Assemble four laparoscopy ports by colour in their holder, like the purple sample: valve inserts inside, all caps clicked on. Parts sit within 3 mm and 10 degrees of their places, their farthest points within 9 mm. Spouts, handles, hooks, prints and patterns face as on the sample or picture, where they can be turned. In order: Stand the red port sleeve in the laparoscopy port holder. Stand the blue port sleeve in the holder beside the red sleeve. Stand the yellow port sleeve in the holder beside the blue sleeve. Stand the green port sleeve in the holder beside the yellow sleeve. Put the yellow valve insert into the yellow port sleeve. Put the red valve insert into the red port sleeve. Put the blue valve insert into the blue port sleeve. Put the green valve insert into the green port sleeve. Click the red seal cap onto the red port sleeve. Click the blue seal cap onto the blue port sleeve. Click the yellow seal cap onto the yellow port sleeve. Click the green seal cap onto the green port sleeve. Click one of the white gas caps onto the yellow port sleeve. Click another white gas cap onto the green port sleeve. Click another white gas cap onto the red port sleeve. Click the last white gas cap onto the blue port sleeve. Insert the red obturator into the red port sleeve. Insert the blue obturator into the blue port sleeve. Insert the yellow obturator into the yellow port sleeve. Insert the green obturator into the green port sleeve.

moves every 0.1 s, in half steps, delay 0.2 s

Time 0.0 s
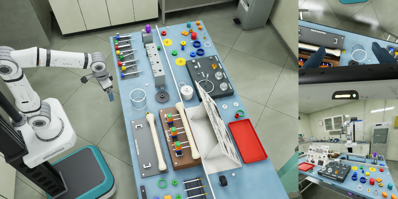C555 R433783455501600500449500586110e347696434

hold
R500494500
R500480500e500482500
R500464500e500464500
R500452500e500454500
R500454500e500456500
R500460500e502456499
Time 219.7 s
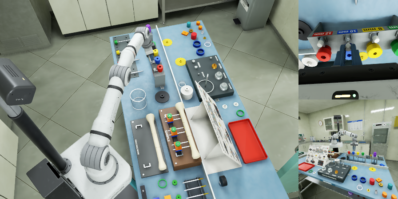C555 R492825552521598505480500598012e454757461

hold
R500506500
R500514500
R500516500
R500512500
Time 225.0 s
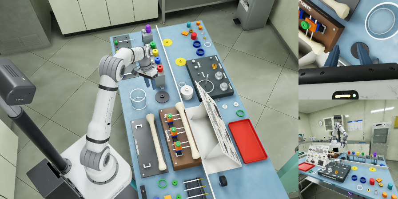C555 R490819483517592465425535556041e452711432

R502488401477474507500
R502490414480478505500
R500494442486484503500
R500494464490490503500
R501496484
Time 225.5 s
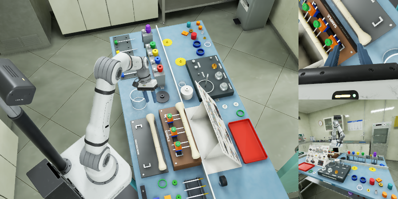C555 R490817459521586453413538531041e451704424

hold
R500500500
hold
hold
hold
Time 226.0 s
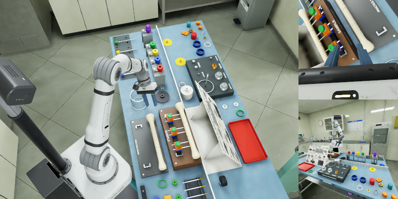C555 R490816454522584450411539526041e451703423

B499500503
B497500514
B493500530
R497500499500498500500 B490500549
R496500500 B487500566
R496500502 B486501581
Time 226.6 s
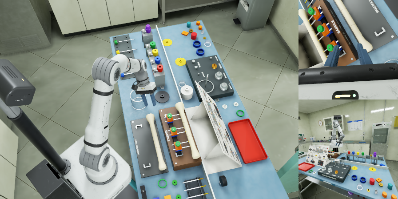C555 R486816455523584451411539523041e446703422

B484501594
B484502603
B484503607
R499500503 B485504607
R498500501 B486505603
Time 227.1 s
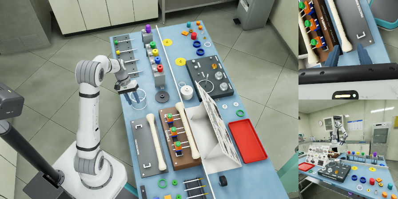C555 R463816459532584456408539506041e431703420

B489507594
B493508579
R502502504 B496508562
hold
R504500500 B504509523
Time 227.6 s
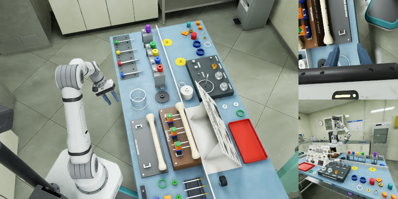C555 R432816462542584465409539484041e410703416

B508509515
B514509513
R504500498 B519510511
B524509508
B529509510
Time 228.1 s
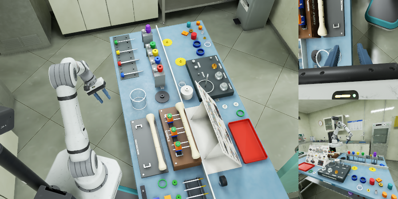C555 R423816468545584469411539475041e406703421

B534509514
B539509519
B543510523
R498500501 B546510527
B549510530
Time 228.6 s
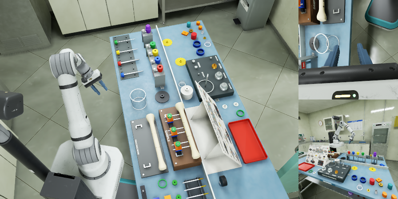C555 R418816485547584473413539468041e404703439

B551511532
B552511534
B552512536
B552513536
B552513535
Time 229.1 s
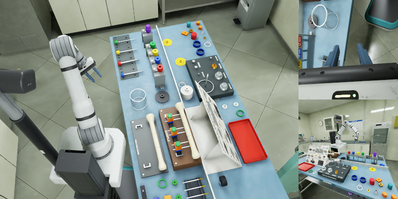C555 R406816511550584479418539458041e398703463

R498500501 B550514533
B548514532
B544515530
B541516527
B537517523
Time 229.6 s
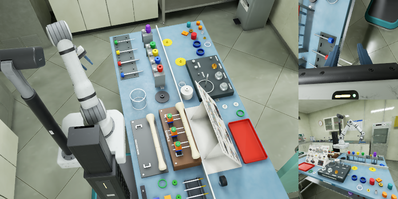C555 R389816535553584486425539447041e389703487

B533518518
R503500501 B529518514
R502500499 B524519509
B519520504
B513520499
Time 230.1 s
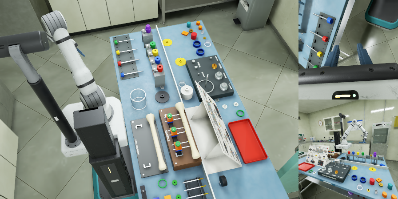C555 R376816550554584492431539439041e381703501

B508521493
hold
hold
hold
hold
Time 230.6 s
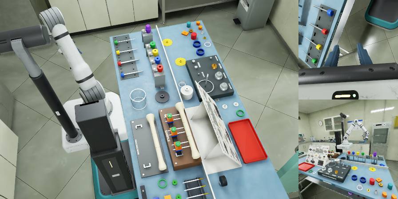C555 R373816555554584492432539438041e379703505

hold
hold
hold
R512506505496494497500 B500500500
R524512508492488493500
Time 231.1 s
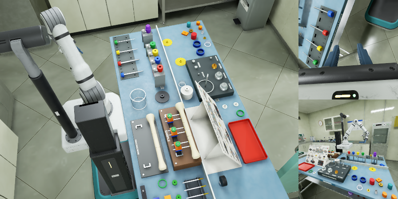C555 R374816555554584492431539438041e380703505

R543522514487480488500
R555528520484474486500
R563532522480472483500
R563532522479470481500
R563532524482470482500
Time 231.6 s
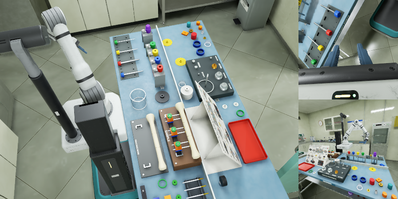C555 R382820558561579493443538427041e379706509

R563532524482468482500
R565532523480468483500
R562532525480468483500
R562532525480470483500
R562534525481470480500
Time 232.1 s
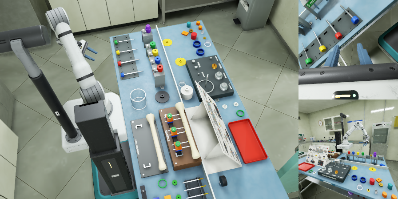C555 R400829565575566499474529408041e380715520

R562534525481470480500
R560532526480468483500
R562532525480468483500
R560534526482470482500
R552542523484474486500
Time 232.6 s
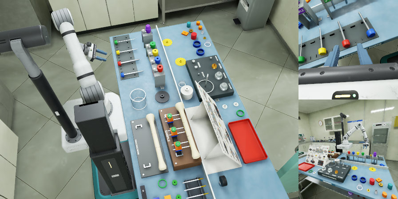C555 R415838571583554510503513401041e383724530

R541548520487478488500
R525542510492486493500
R511532504
R502516499
hold
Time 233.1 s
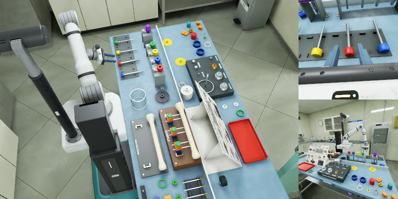C555 R426849576586547520522501403041e385734538

R500500500
hold
R500502500
R507512501
R514526502
R521540505
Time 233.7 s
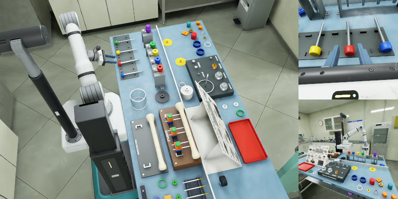C555 R426850576586547520522501403041e385735538

R522546505
R520538504
R514524502
R505512502
hold
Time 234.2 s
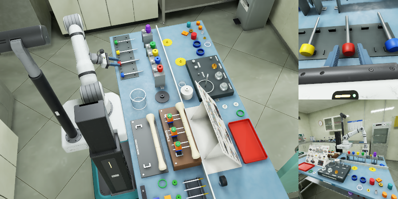C555 R431860577586547520522501403041e387743544

R500500500
R502500499500500500460
hold
R500502500
hold
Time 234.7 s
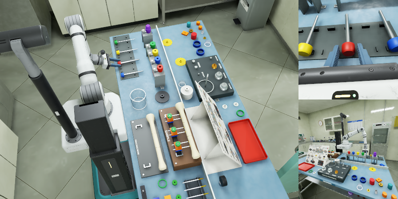C555 R432861577586547520522501403041e388744544

hold
hold
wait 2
R493484499
R485466496
R481436489499500503500
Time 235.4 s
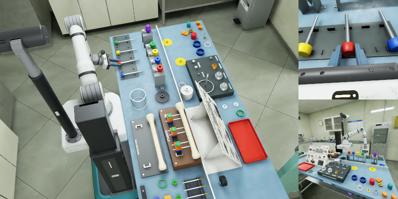C555 R431861577586547520522501403030e387744544

R483418479497500508500
R498404470496500515500
R517404462495500522500
R535408458494502528500
R544412454493502530500
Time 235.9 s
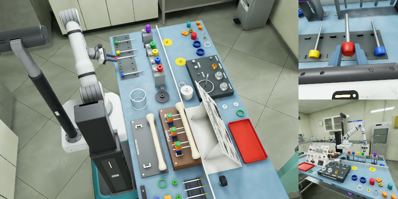C555 R430840572581556520523501403030e391721530

R550416453493502530500
R553418454492500533500
R555424457492500533500
R556428459492502533500
R551434463493502530500
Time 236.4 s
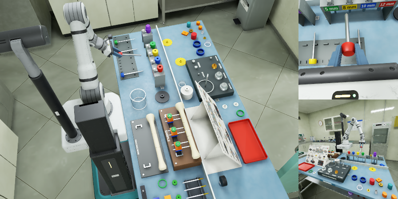C555 R441821561564576515522501403030e407699508

R548442467494500528500
R546448471494500528500
R545452473493500526500
R547456474493500526500
R550458475493500526500
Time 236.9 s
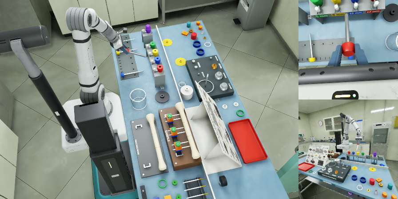C555 R455804551539592510521501402030e419687480

R555456472493500530500
R560454472492500533500
R564456472491500536500
R568458475491500536500
R571462476490500538500
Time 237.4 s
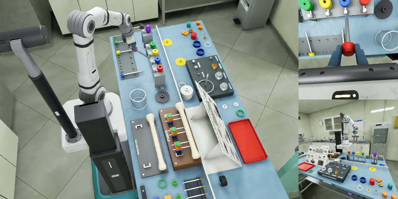C555 R469793544512599503520501402030e424686474

R573464477490500538500
R574470479492500538500
R576474482492500538500
R577478484492500538500
R576484487491500536500
